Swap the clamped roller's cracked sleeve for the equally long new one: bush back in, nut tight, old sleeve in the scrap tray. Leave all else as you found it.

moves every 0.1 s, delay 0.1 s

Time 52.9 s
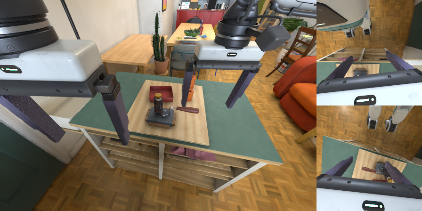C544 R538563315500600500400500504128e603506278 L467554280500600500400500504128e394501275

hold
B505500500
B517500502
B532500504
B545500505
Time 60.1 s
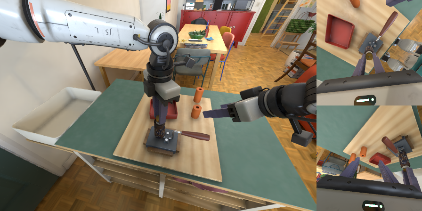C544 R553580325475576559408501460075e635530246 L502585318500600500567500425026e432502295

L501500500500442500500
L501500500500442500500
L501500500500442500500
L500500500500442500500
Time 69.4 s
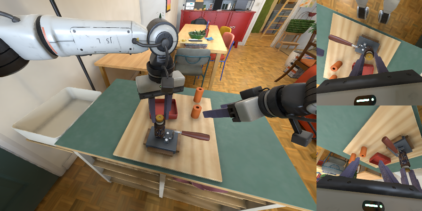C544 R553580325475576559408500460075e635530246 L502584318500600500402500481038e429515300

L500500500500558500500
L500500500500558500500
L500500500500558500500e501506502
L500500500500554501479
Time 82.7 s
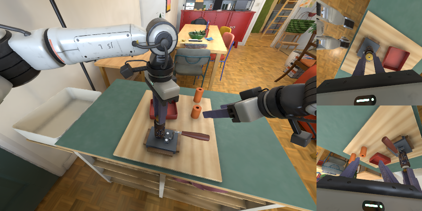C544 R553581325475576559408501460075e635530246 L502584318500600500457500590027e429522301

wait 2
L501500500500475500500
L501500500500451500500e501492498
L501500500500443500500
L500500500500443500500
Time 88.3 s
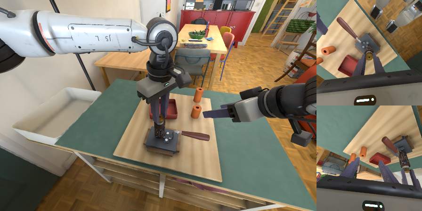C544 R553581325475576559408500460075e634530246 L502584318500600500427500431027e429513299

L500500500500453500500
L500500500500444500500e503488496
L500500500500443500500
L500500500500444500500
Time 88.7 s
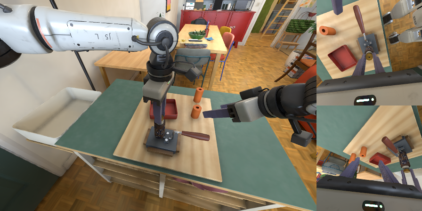C544 R553581325475576559408501460075e635530246 L502584318500600500475500403027e430510298

L500500500500444500500
L500500500500443500500e504487494
L500500500500443500500
L500500500500444500500
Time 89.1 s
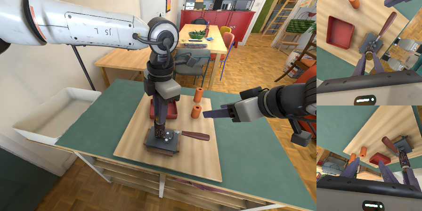C544 R553580325475577559408500460075e634530246 L502584318500600500565500424027e432504295

L500500500500444500500
L500500500500444500500e506485493
L500500500500444500500
L500500500500443500500
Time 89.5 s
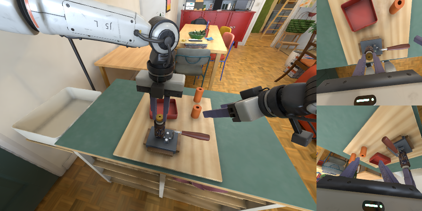C544 R553580325475576559408501460075e634530246 L502584318500600500599500488027e434499293

L500500500500443500500
L500499500500444500500e509484489
L500499500500444500500
L500497500500443500500
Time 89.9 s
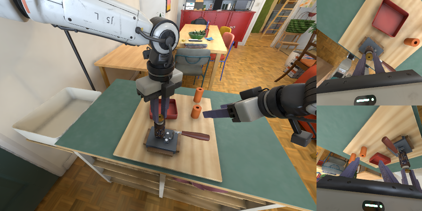C544 R553580325475577559408500460075e634530246 L502583318500600500567500575027e438491288

L500496500500447500500
L500497500500468500500
L500499500500489500500
L500500500
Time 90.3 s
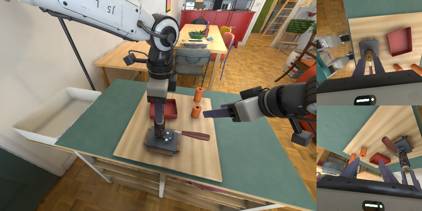C544 R553580325475576559408501460075e634530246 L502582318500600500513500599027e441487285

hold
hold
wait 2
L500494500
L499488500
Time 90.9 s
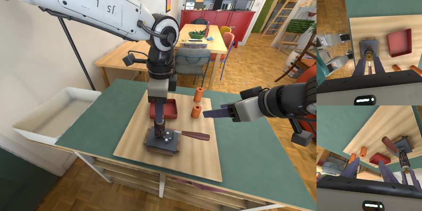C544 R553580325475576559408501460075e634530246 L502582318500600500512500599027e441487285

L493486501
L485487502
L474491504500503500500
L463496505500506501500
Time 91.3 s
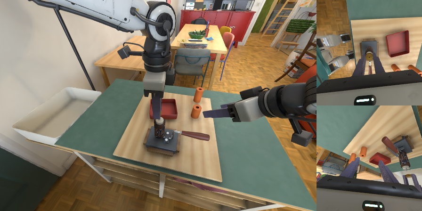C544 R553580325475576559408500460075e634530246 L498576319501600500512500599027e434485283

L455502507500507501500
L453509507500507500500
L461524505500507500500e465517504
L473538504500508501500e472529514
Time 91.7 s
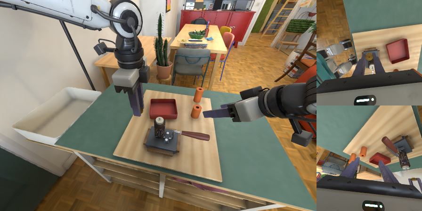C544 R553580325475576559408500460075e635530246 L479579322501600500522500597027e418489282

L484547503500508501500e483532518
L493550502500507500500e493529517
R500500500 L497551500500506500500e496532518
L500549500500505500500e499532517
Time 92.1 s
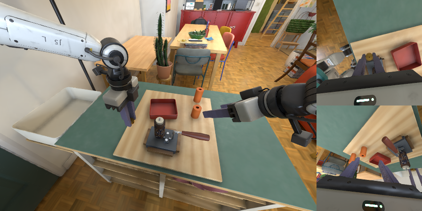C544 R553580325475576559408500460075e635530246 L473597323500600500532500595027e413499288

L501543500501503500500e498531514
L500535500e498528511
L500525500e501517507
L500517501
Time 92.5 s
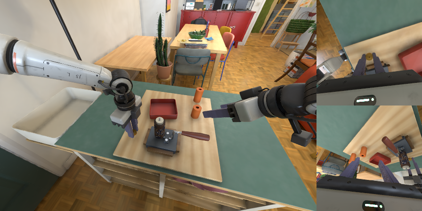C544 R553580325475576559408501460075e634530246 L472616322499600500537500593027e413513294

L500511500
L500507500
hold
hold
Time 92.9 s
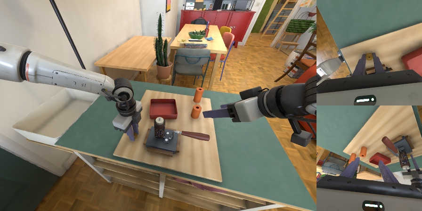C544 R553581325475576559408501460075e634530246 L472622323500600500537500593027e414516296

L500501500500500500529
L500499500
L500492500
R498500500500500501500 L500482500
R489501497500497501500 L500475499
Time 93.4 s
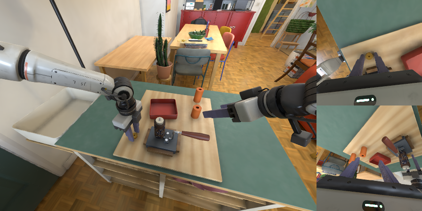C544 R553581325474576559408500460075e634530246 L472618323500600500537500593056e413515295

R478503495501494501497 L500471500
R470505494502492501500 L500464500500502500500
R466506493502490501500 L500457500499505500500
R460506491502488501500e489495523 L501452500499507500500
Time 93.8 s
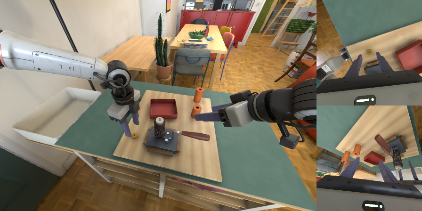C544 R541582322467575557413500450072e632530252 L472603323500600500540500592056e410508291

R453507490502487502495 L503451499500509500500
R450507490503486502500 L509452498500510500500
R450509490503486502500 L517455498499511500500
R451513492502486503500 L530466496499511500500e524484501
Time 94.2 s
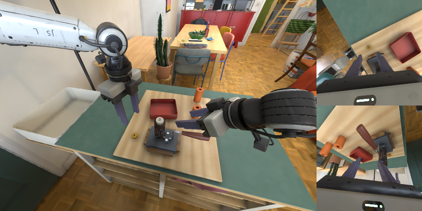C544 R523585318455572553424500435067e627529262 L475584322500600500551500586056e410502288

R453518495502487503500 L540479494500510500500
R463523500502491502500 L547492493500509500500
R474525506 L547502493500508500500
R485523508500500500500 L537513495
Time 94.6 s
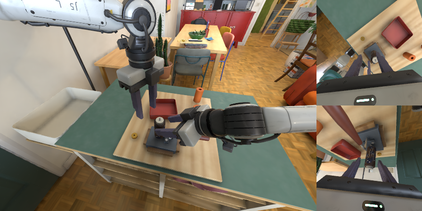C544 R504594317446570547435500424067e616534276 L493576320500600500564500577056e423497290

R491519507 L524521497
R494514506 L512522498
R495511504500500500468e494504505 L504519500
R498506502 L500515500
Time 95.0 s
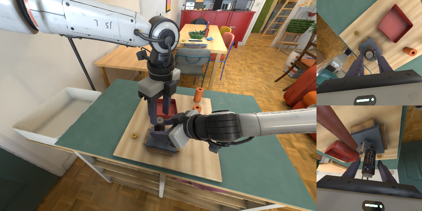C544 R500601320446570547435500424067e611540281 L502584318500600500565500576056e433500293

L499510500
R500499501 L500504500
L500502500
hold
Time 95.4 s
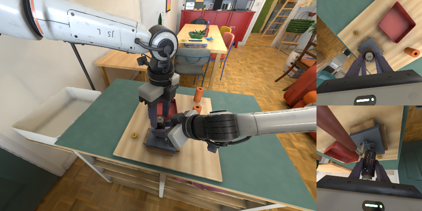C544 R500602320446570547434500424043e610540282 L502587318500600500565500576056e433502295

L500500500500500500461
R500500500
hold
hold
hold
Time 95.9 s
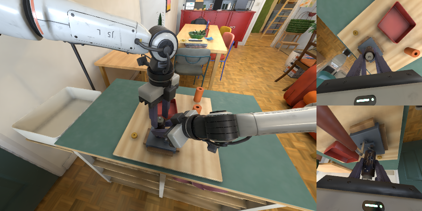C544 R500602320446570547434500424043e610540282 L502587318500600500565500576030e433502294

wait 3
R500502500 L500497500
R500503501 L500495500
R500505501 L500492500
R500506501 L500488500
R501508501 L500485500
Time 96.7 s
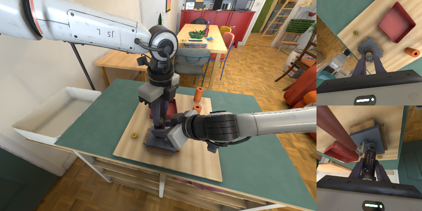C544 R500601320446569547435500424043e610540282 L502587318500600500565500576029e433501294

L500483501
L499486501
L499491501
R500506500 L500490501
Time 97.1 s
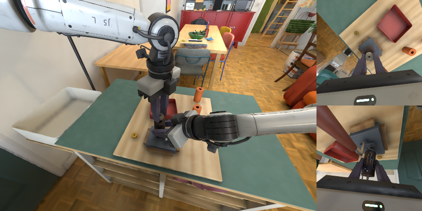C543 R500602320445569547435500424043e610540282 L502581319500600500565500576029e433499293

R500504500 L500489500
R500502500 L500491500
R500500500 L500494500
L500497500
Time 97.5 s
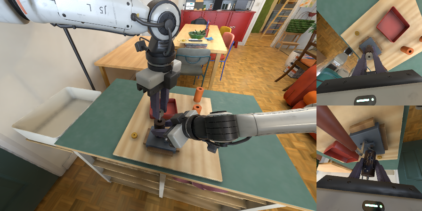C544 R500602320446569547435500424043e610540282 L502576318500600500565500576029e433498292

L500499500
hold
hold
L495494500
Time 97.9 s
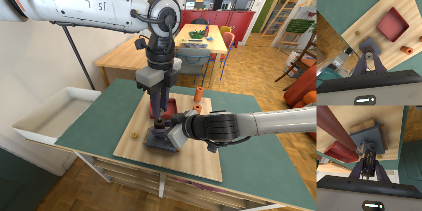C544 R500602320446570547434500425043e610540282 L502576318500600500565500576029e433497292

R500499500 L488488500
R500495500 L481489500
R500489500 L474494500
R500484500 L464497500e469496491
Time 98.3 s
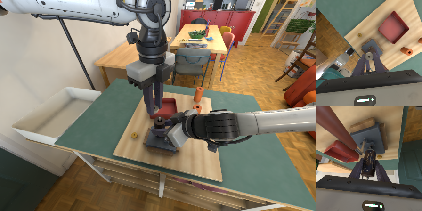C544 R500600320446570547434500425043e610538282 L494572318500600500565500576029e425496290

R500480500 L457498500
R500474500 L452498500
R500468500 L451499499
R500462500 L454498500
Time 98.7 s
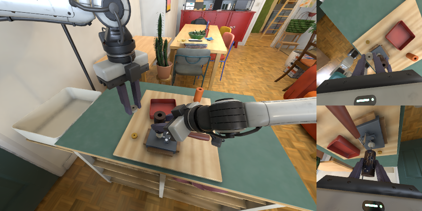C544 R500589320446570547434500424043e610532281 L474572318501600500565499576029e407497283

R500461500 L458498500
R500463500 L466499500
R500465502498502502500e501479494 L474499500
R501472510490513509500e499487497 L480499500
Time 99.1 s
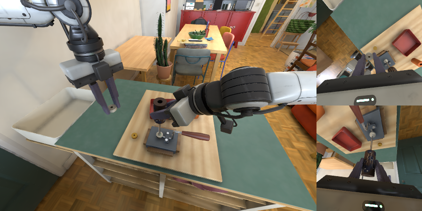C544 R500575320446570547434500425043e611524279 L460571318501600500565500576029e398500278

R502480518481525517500e499497500 L485499500
R503490527476532522500 L492500500
R504497533474534523500 L497500500
R504502536472536524500
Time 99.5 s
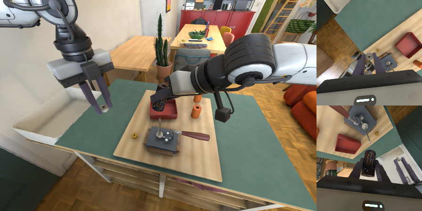C544 R501568329446570547416462460043e610522279 L455571318500600500565500576029e393502275

R504503537472537524500
R504504537472537524500
R505504537473538524500e493508507
R504507535473538524500e491509508
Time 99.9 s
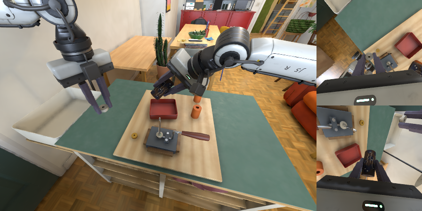C544 R503569348447571546439430537043e606528284 L455571318500600500565500576029e393502275

R504511534472538525500e489511509
R503518531472538525500
R504524527473538524500
R503529521473538524500
